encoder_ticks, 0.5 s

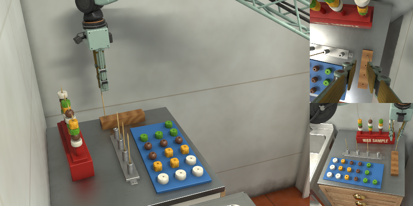R joints -49 59 51 1 72 -44, 702 769 1114, -4 -3 -100, 100 4 -4, 30. Torso joints 255. Camera -581 931 1689, 85 -25 -47, -30 -95 -3
1494,2724,2629,2055,2872,1547,30,255

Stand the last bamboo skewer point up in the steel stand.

1501,2751,2570,2051,2892,1542,30,255
